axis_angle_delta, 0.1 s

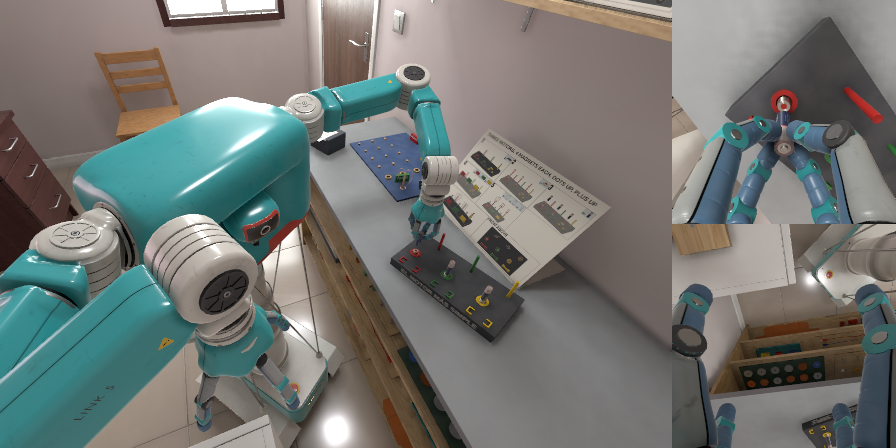R 339 -247 324, 0 0 -100, 0 100 0, 126, tips 0 -73 123, 72 0 123, 0 72 123, -72 0 123. L 400 325 115, 0 0 -100, 23 97 0, 10, tips 0 12 123, 12 0 123, 0 -12 123, -12 0 123. Base. Camera 516 -326 745, -37 61 -70, 85 53 2

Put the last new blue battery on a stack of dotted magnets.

right position: 0.0 0.0 0.0; rotation: -0.04 1.00 0.08 0.1; index: 0.0 0.0 0.0
left position: 0.0 0.0 -0.7; rotation: -0.75 -0.66 0.08 0.1; gripper: 0.0; thumb: 0.0 -0.4 -0.2; index: -0.7 0.0 -0.3; middle: 0.0 0.6 -0.3; ring: 0.7 0.0 -0.3
base: 0.0 0.0 0.0
